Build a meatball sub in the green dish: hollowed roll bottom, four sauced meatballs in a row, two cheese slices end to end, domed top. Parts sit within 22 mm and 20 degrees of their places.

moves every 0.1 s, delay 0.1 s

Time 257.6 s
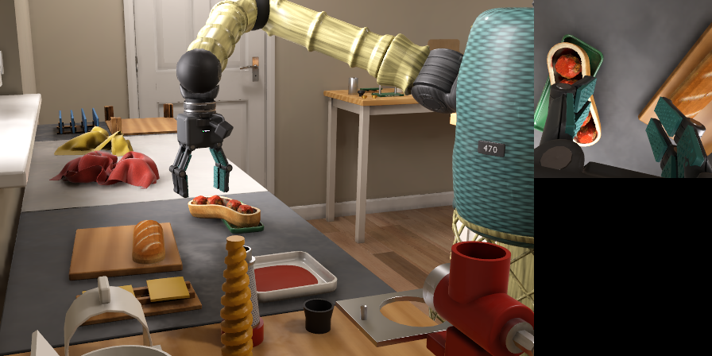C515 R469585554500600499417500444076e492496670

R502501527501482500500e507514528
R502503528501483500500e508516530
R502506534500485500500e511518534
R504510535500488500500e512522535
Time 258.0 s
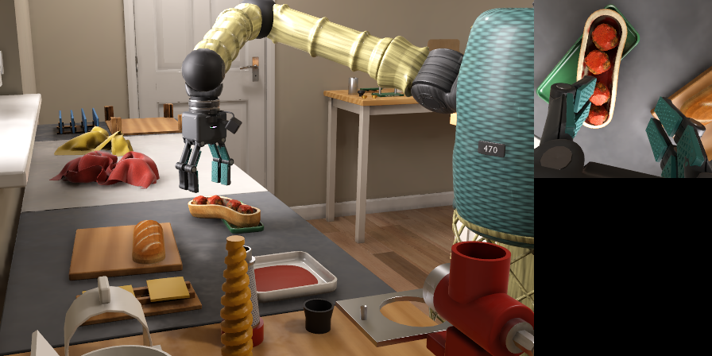C515 R469586567499600500435499424076e496503684

R503508523501493500500
hold
R500499498
hold
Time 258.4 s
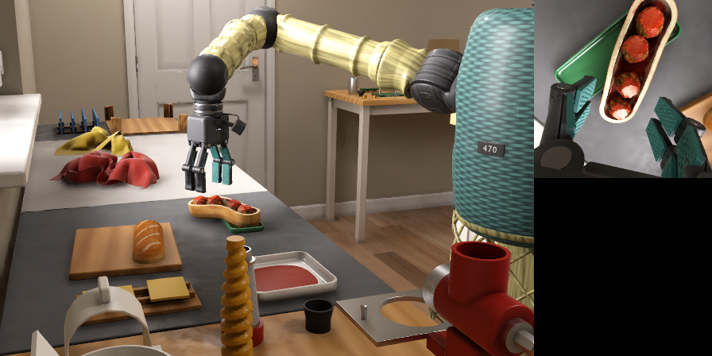C515 R470589575500600500442500418076e498507690

hold
hold
R499500501
hold
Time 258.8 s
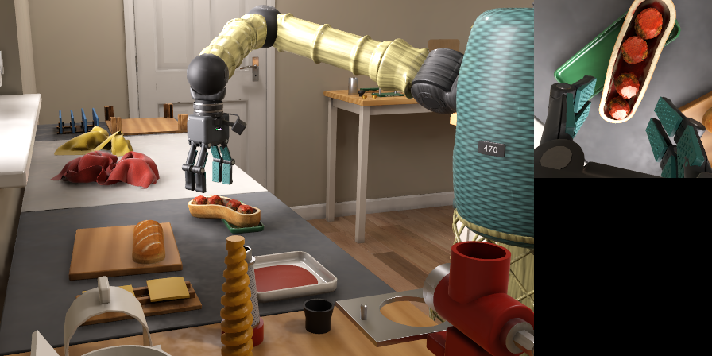C515 R470589575500600500442500419076e498507690

R501499500
hold
hold
R501513500
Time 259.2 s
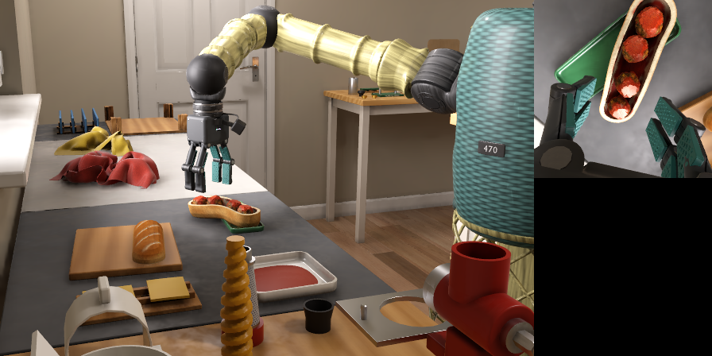C515 R470589575500600500442500419076e498507690

R502526501
R501527501
R500521500
R501515500
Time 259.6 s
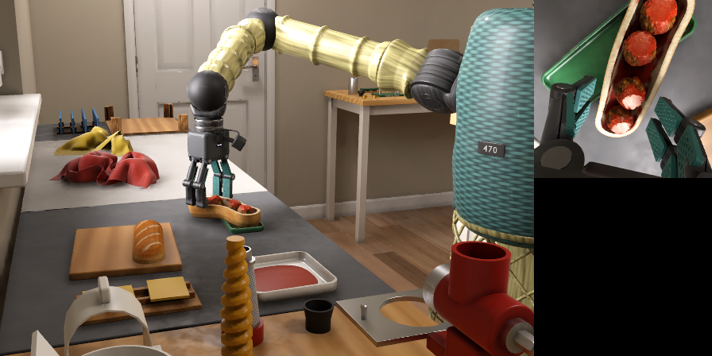C515 R470599576500600500442500419076e497509688

R501510500
R501505500
hold
hold
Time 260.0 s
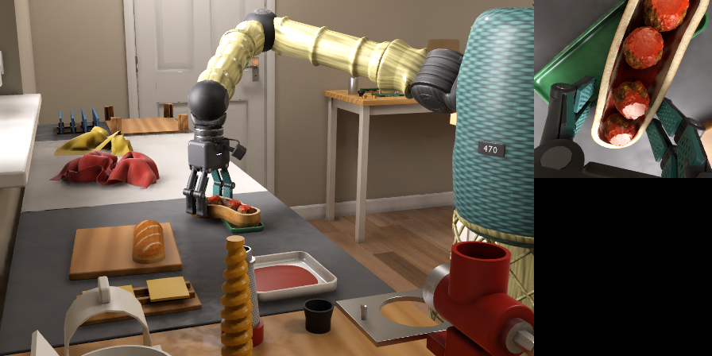C515 R470602576500600500442500419076e496510688

hold
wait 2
R501499498
hold
hold
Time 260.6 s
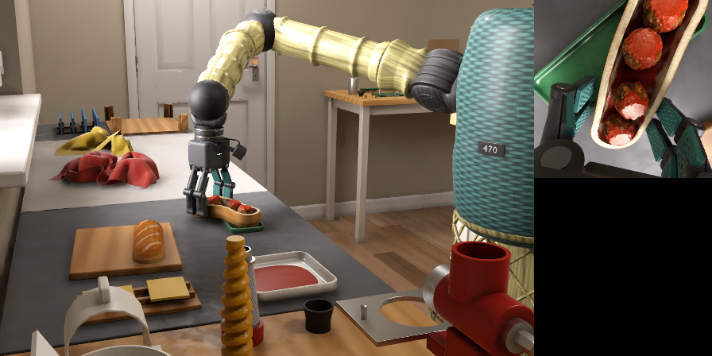C515 R470602575500600500442500419076e496509688

hold
R500500500500500500470
hold
hold
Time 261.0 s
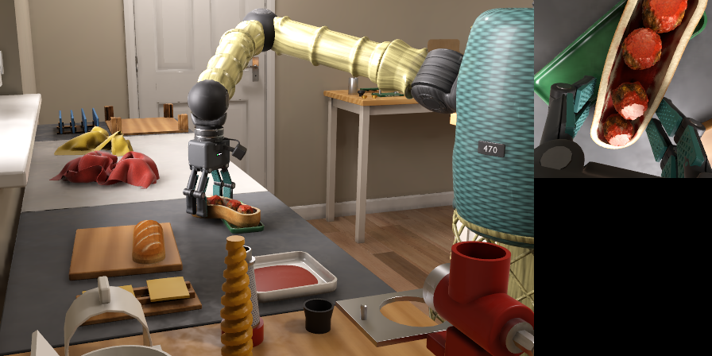C515 R470602575500600500442500419062e496509688

R501499500
hold
hold
hold
hold
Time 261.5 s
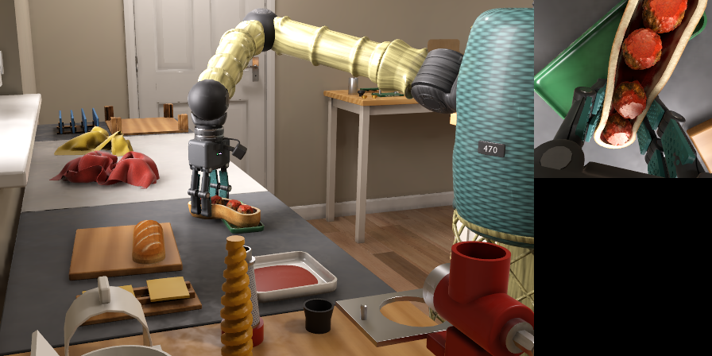C515 R470602575500600500442500419047e496509688

hold
R500498499
R500496499
R501494500
R501494500e501503504
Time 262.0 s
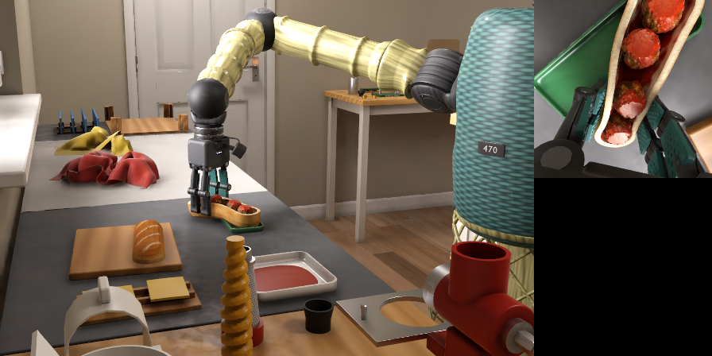C515 R470601575500600500442500419047e496509688

hold
hold
hold
R501498499
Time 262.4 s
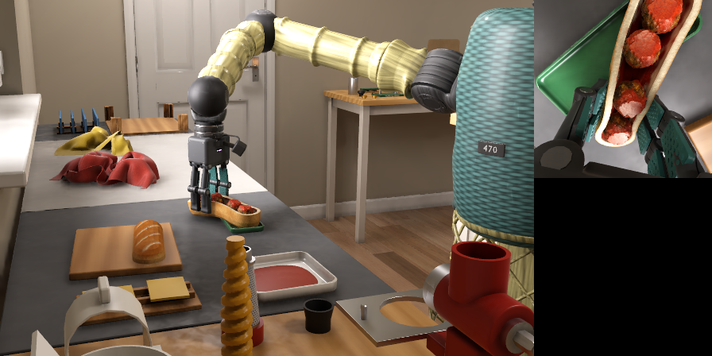C515 R470600575500600500442500419046e496510688

hold
hold
R503500503500505500500
R507499507500510500500
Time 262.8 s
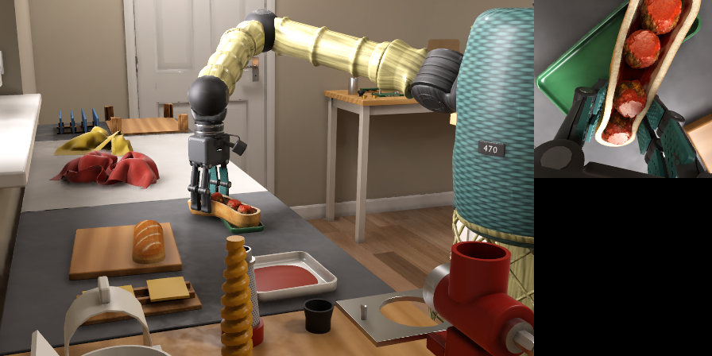C515 R470600576500600500439500420046e497510689

R509499508500513500500
R509499508500516500500
R509500508500517500500
R509500507500517500500
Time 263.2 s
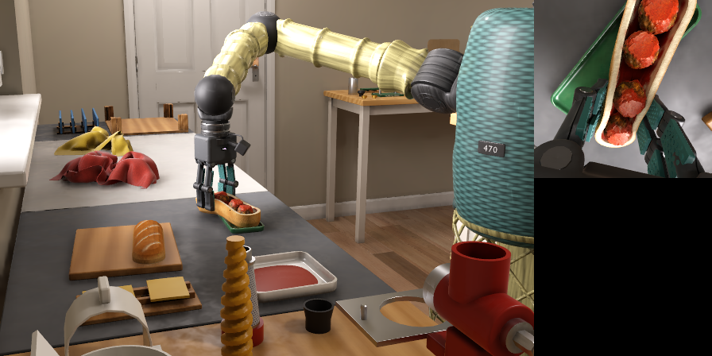C515 R474600580500600500423500436046e499512694

R510499507500518500500
R511500506500518499500
R512500505500517499500e504507509
R511500503500516500500
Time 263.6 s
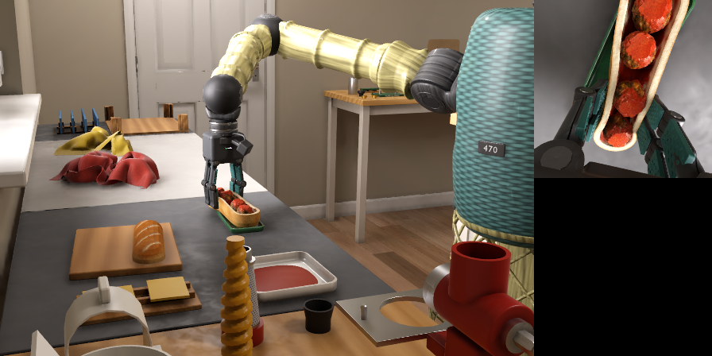C515 R479600582500600500409500459046e501514697

R510502502500512500500
R508503502500508500500
R505505501
R502506500
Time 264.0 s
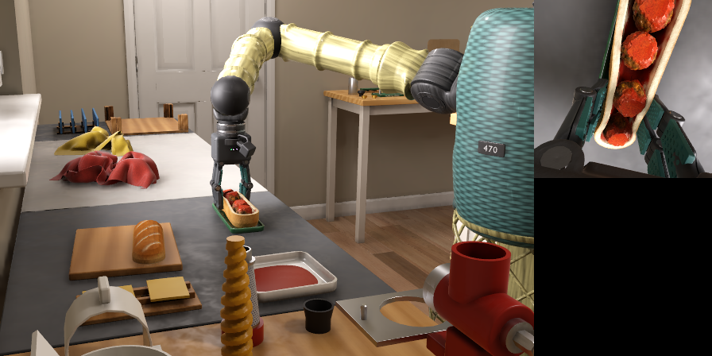C515 R482601583500600500404500471046e502515699

R501504500
hold
hold
hold
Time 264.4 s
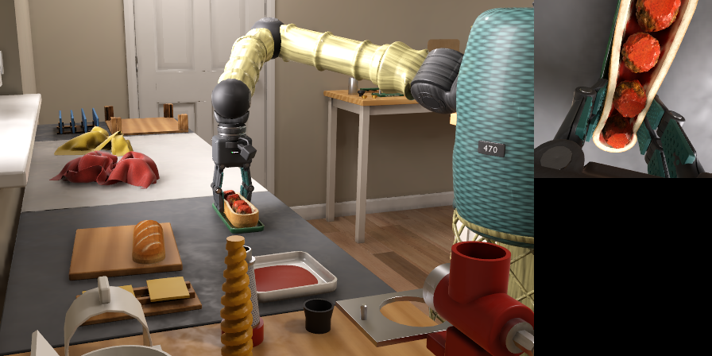C515 R482602584500600500404500471047e502515699

R500500499500500500537
hold
hold
hold
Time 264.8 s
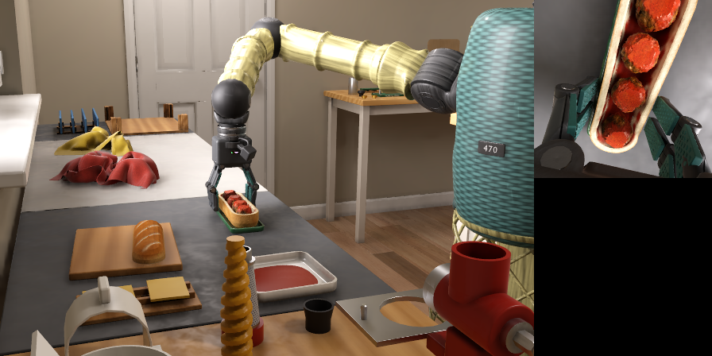C515 R482602583500600500404500471083e501515698

R501496500
R500479498
R499462493500501500500
R497463476500505500500e492478479
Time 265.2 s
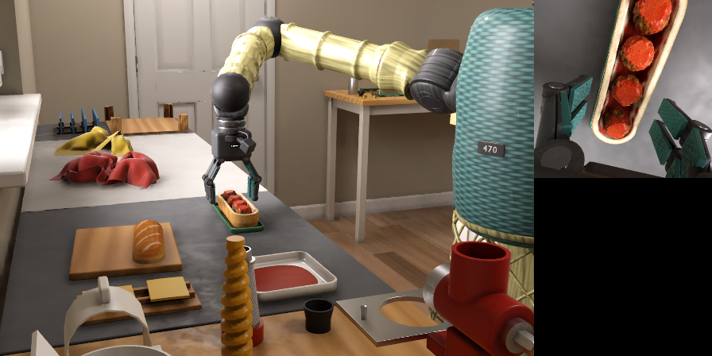C515 R481594582500600500404500472084e502512699

R494475459500509500500
R492489453501513500500
R492495454500517500500
R494498457499519500500
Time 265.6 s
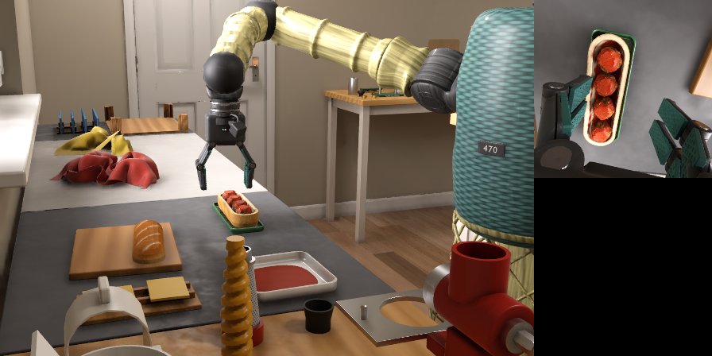C515 R479587564500600501400500491084e495499679

R493499457499519501500e487483455
R493500457500519501500e488487455
R493500457500519500500
R493500457499519500500
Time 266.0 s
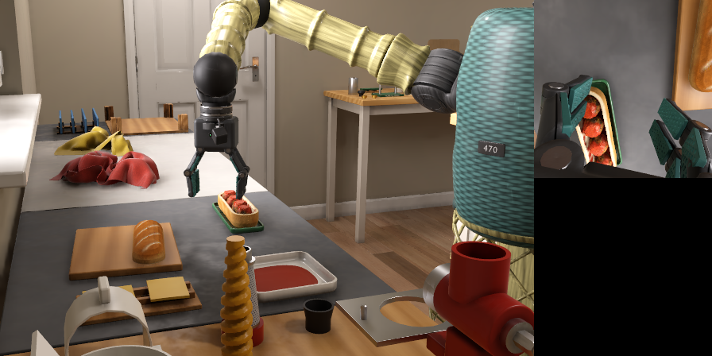C515 R476587545500600501402500520084e490492658

R493499457499519501500
R493499457499519501500e494494456
R493499457499519500500
R493501458499519500500
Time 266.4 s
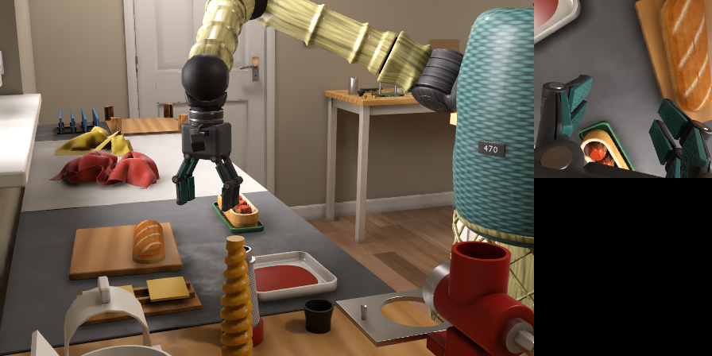C515 R473587526501600501412500547084e488488638

R493500457499518501500
R493499457499518501500e500497457
R493499457500519501500e501500458
R492500458500519500500
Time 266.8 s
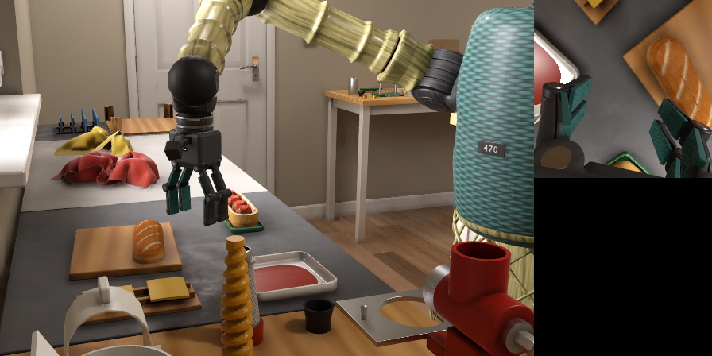C515 R470587507500600501429500570084e488487618

R492500458499519500500
R493500458499519501500
R494500458499519501500e506504458
R493502457500518501500e506508457
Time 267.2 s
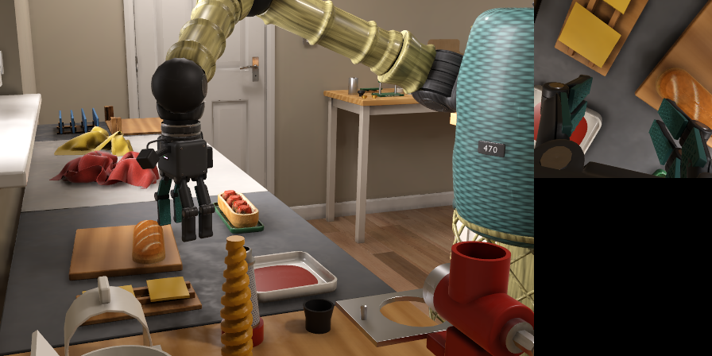C515 R467587489501600500452500588084e491487599

R492506457500518501500e507511456
R493515459499514501500
R494522465499509501500
R497516479499505500500
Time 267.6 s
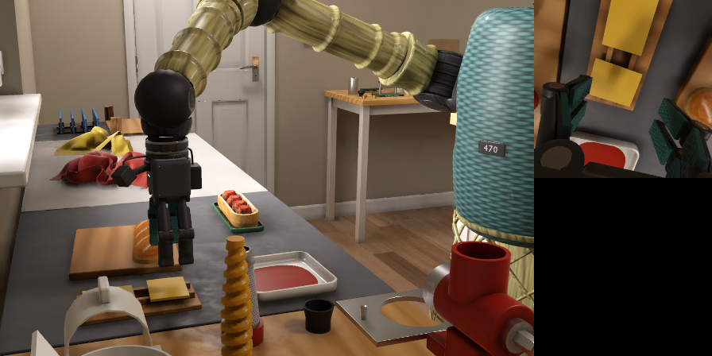C515 R464593471500600501472499596084e494494580

hold
R499499501
hold
R500502500
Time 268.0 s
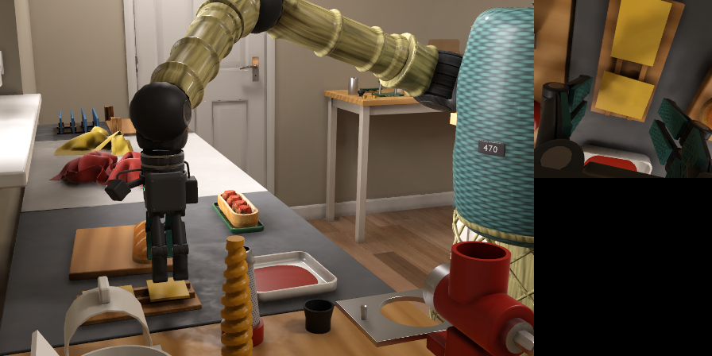C515 R464594469501600500473500596084e494496578

R500512501
R500521503
R500522503e496512499
R500516501e497510499
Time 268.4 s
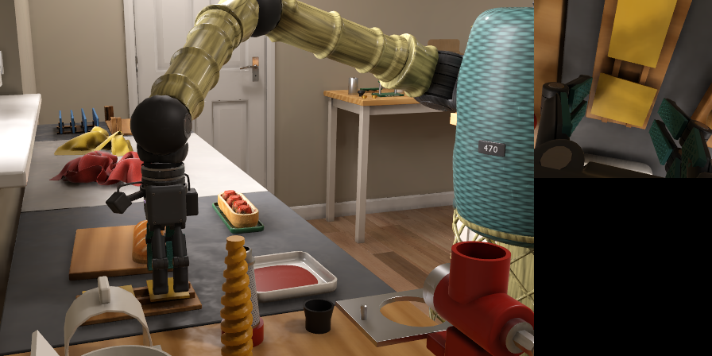C515 R464601470500600500473500596084e493499578

R501508500e498506499
hold
hold
hold
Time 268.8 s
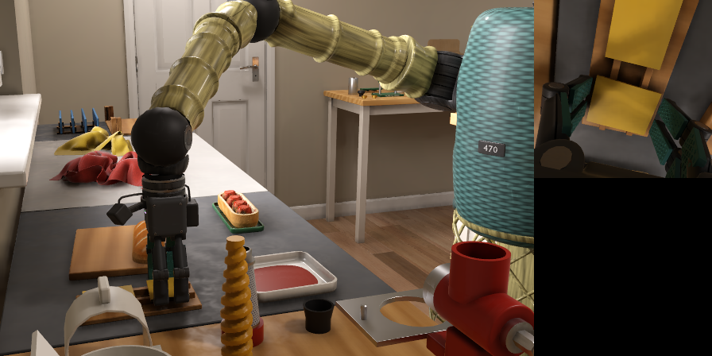C515 R464603470500600500473500596084e493500578

hold
hold
R500499500500500500478
hold
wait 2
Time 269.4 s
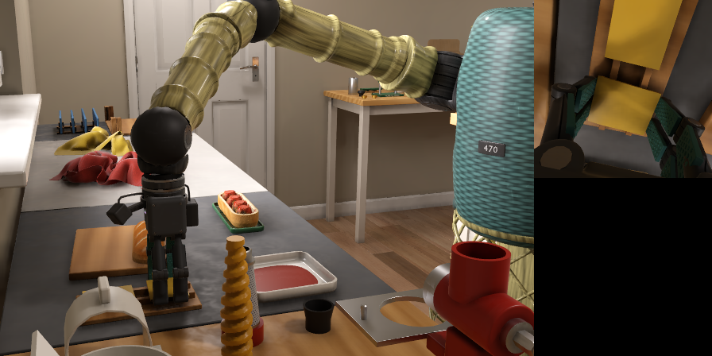C515 R464603470501600500473500596062e493500578

hold
hold
R501494500
R501484500
R501472504
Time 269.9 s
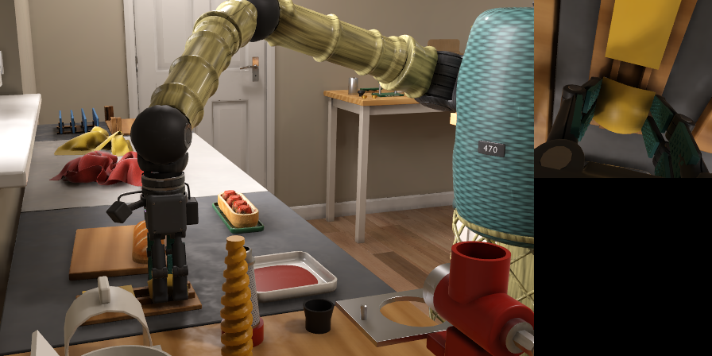C515 R464600470500600500473500596062e493498578

R502465510e502480515
R502471511e501483515
R501486506e500492508
Re500499501
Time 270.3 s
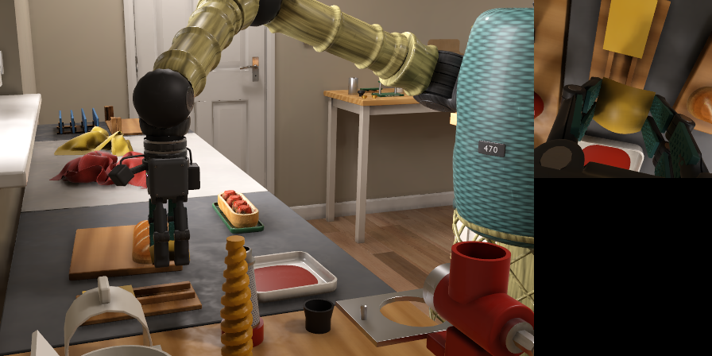C515 R464589474500600500473500596062e494491584

hold
hold
R504492520
R507487540e495481541
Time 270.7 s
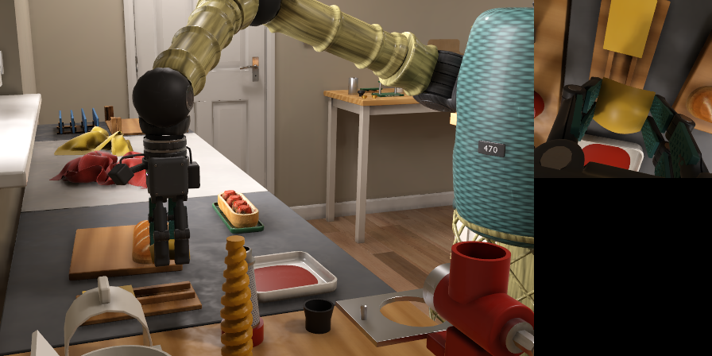C515 R465589476500600500473500596062e493490586

R509487552e494481551
R510493553e496484551
R509497551e497487550
R510499552e498489550
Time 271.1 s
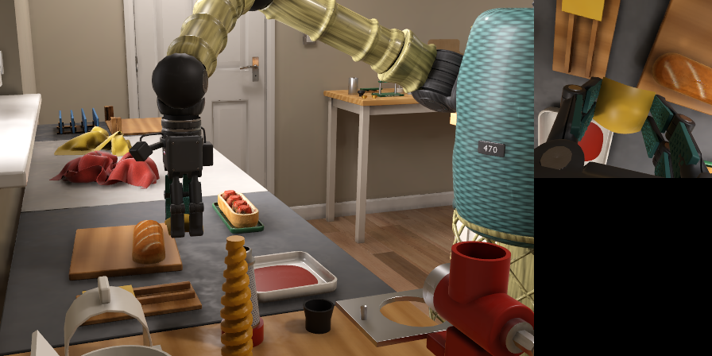C515 R468585498500600499473500596062e491482609

R510499553e500491550
R510500553e501494550
R510500553501499500500e502497551
R510500553e504498552
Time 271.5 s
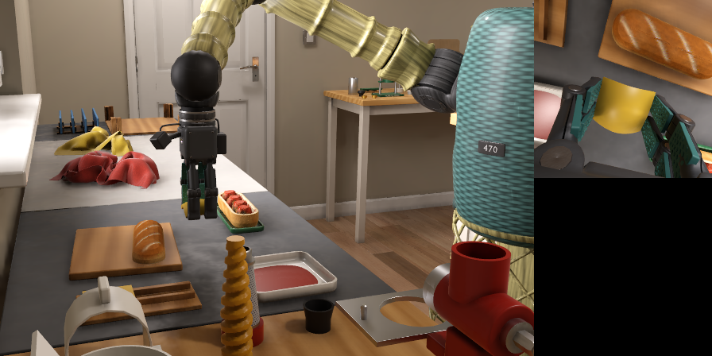C515 R472585522500600499472500596062e491479631

R510499553e506500552
R509500553e507503553
R510500552e509505553
R510500552e510508554
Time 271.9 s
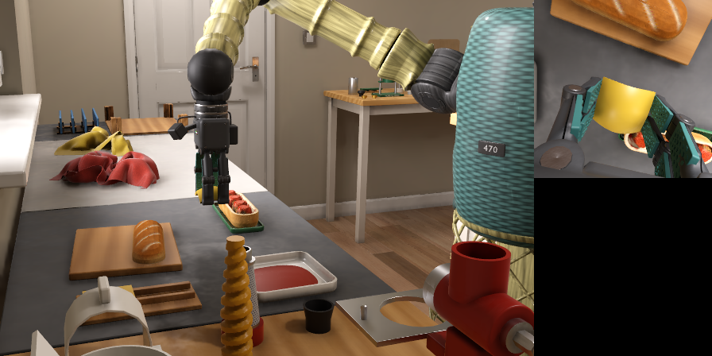C515 R476585545499600499472500596062e494481655

R510500553e512511555
R510500553e514515556
R510501553501499499500e516521556
R509504551e517525555
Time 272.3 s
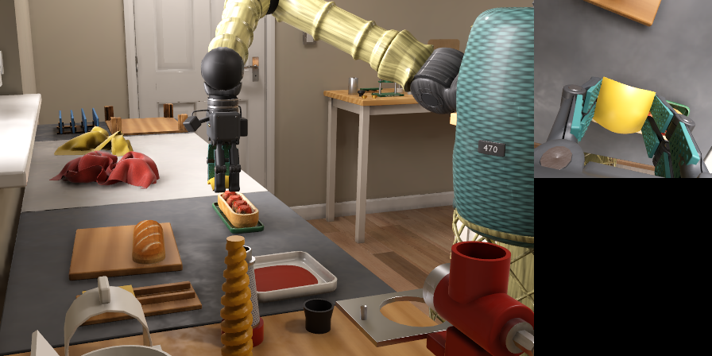C515 R480585568500600499471501596062e500488680

R508512544e514528547
R507518535
R504519520
R501516506
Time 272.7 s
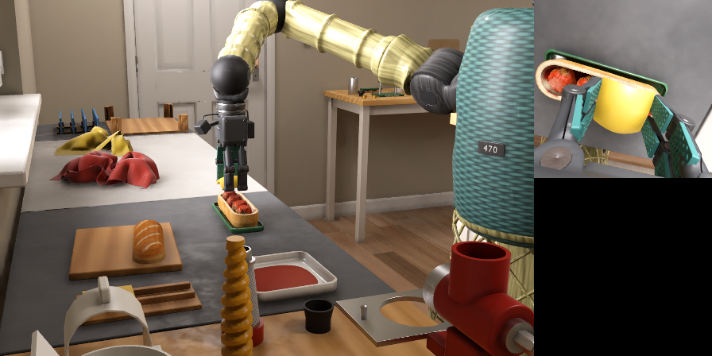C515 R482592583500600499471501596062e505498696

R501509499
hold
hold
hold
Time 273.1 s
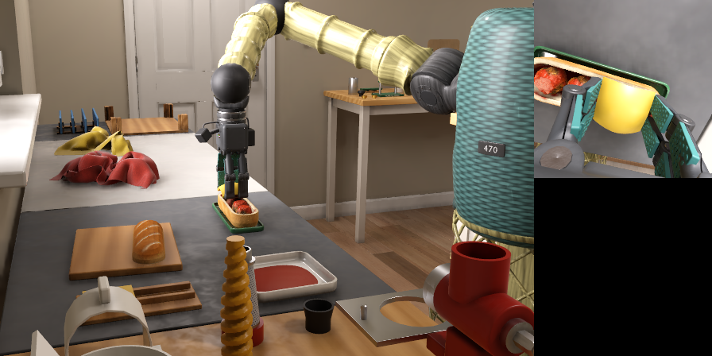C515 R482594583500600500471500596062e504498695

hold
R500500500500500500520
hold
hold
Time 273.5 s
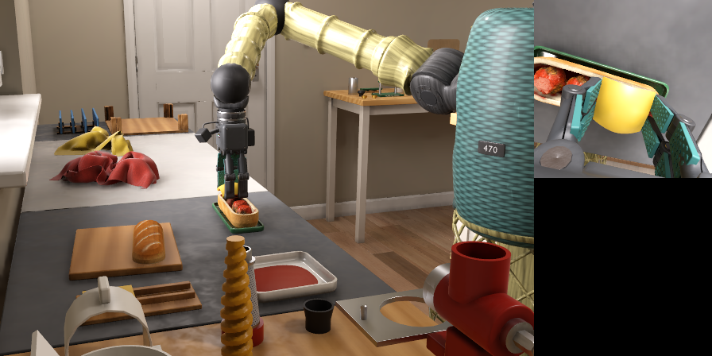C515 R482594583500600500471500596077e504498695

hold
R499494495
R496483485
R492477472e492477472
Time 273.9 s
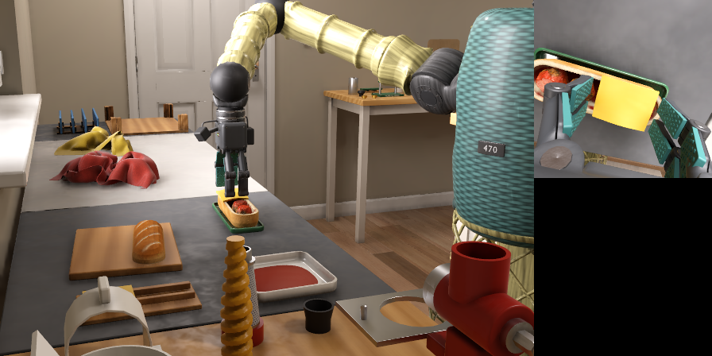C515 R481591580500600500471500596082e504495692

R487483460e486475458
R485493453e483477447
R483498451e484481445
R483499450499499501500e485486447
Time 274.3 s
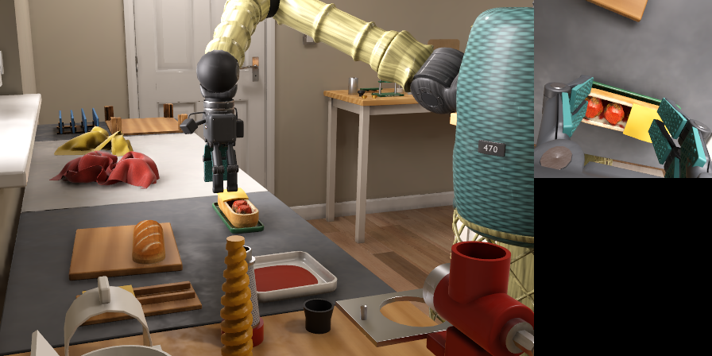C515 R475587561501600501471499596082e497485671

R484499450e486491447
R484500451499499500500e488493449
R484500451e490496450
R483499451e491499450
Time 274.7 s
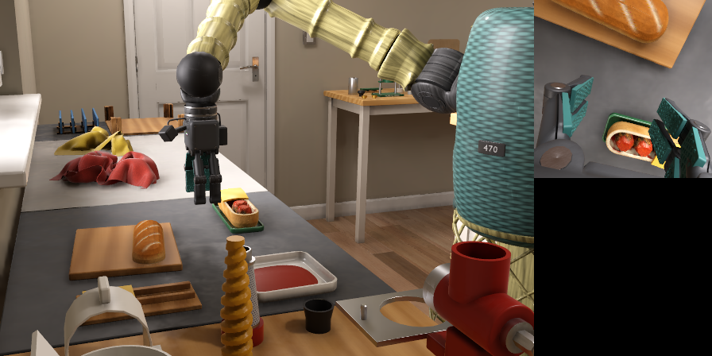C515 R468586539501600500470500595082e492482647

R483499451500499501500e492502451
R483499451e494504452
R484500451499499501500e496505453
R483500451e497507453
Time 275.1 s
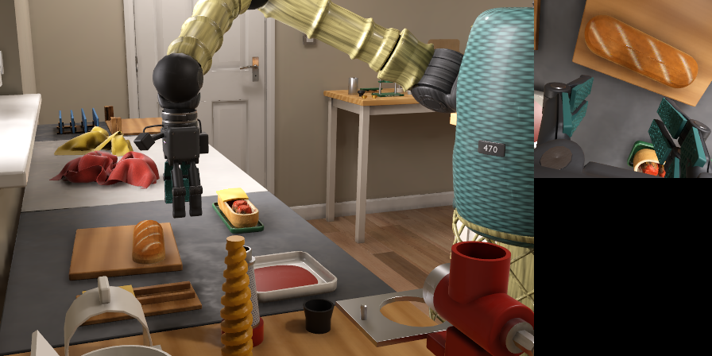C515 R461587518501600501469499595082e490483625

R483499451e498509453
R483500452e499512453
R483499451500499501500e501514452
R483499452
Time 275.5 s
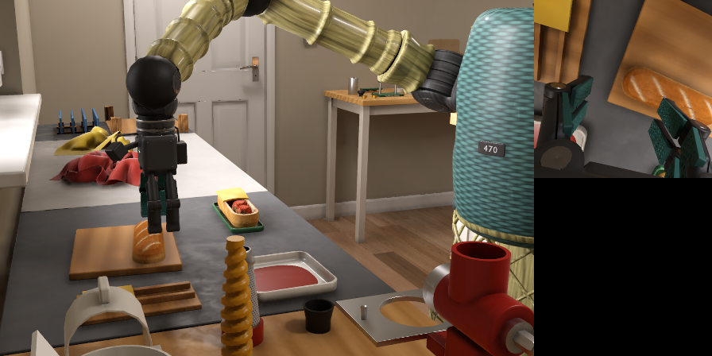C515 R454586496501600501468499595082e489488604

R483500451499499501500
R483501451
R483503452e506525450
R483508455
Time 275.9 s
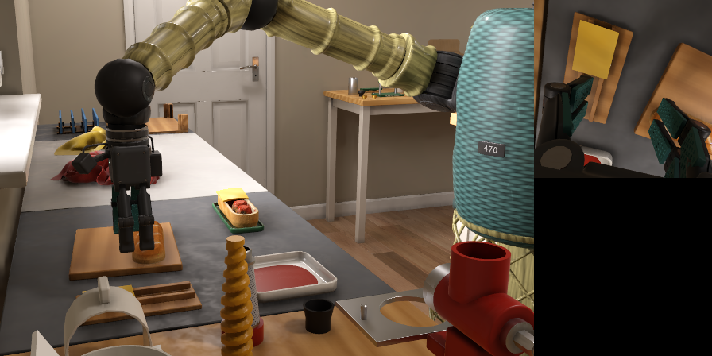C515 R447587474501600501467500594082e492497581

R485519462
R489522472500499501500
R494513486
hold
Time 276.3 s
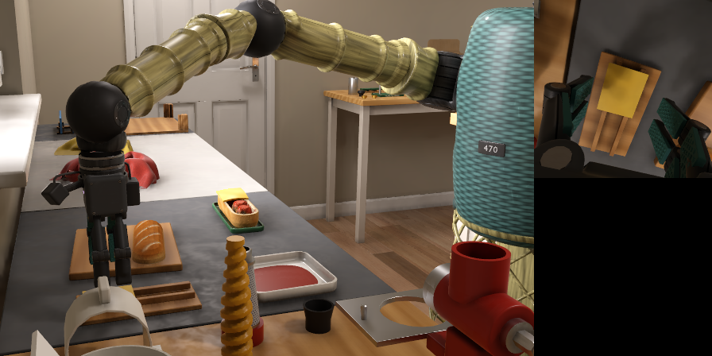C515 R443595462501600501466499594082e496508566

hold
hold
hold
R500501500
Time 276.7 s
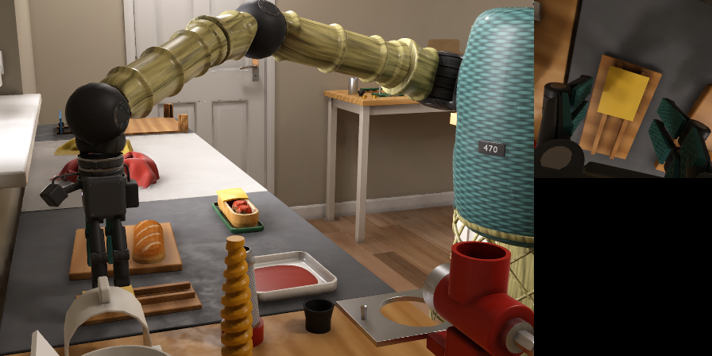C515 R443594462500600500466500594082e496508566

R499500501
hold
R500501500
hold
